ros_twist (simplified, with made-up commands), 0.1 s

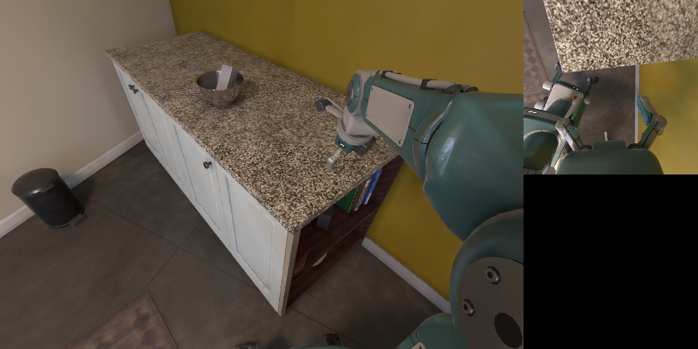R 449 -82 695, 33 -7 -94, 52 -82 24, 70. Base. Camera 25 142 1068, 72 -6 -70, -9 -100 0

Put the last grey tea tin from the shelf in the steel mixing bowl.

twist: {linear: {x: -0.020, y: 0.010, z: 0.003}, angular: {x: 0.00, y: 0.00, z: 0.00}}
gripper: {position: 0.070}
cmd_vel: {linear: {x: -0.028, y: -0.219}, angular: {z: 0.29}}
